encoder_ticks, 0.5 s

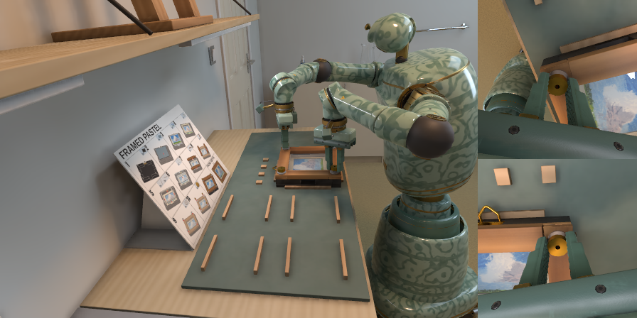R joints 118 -14 -96 57 -109 106 26, 534 126 73, 1 2 -100, 18 -98 -1, 22. L joints 130 80 -101 136 143 -119 -23, 371 323 73, -2 0 -100, 86 -50 -2, 22. Torso joints 191. Base. Camera 433 1290 531, 21 -89 -40, -98 -19 -10
3392,1890,953,2695,808,3259,2342,22,3523,2961,900,3600,3679,691,1785,22,191,0,0,2048

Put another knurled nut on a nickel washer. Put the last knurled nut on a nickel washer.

3355,1899,1016,2709,713,3311,3088,13,3463,2963,964,3604,3681,683,1034,13,191,0,0,2048
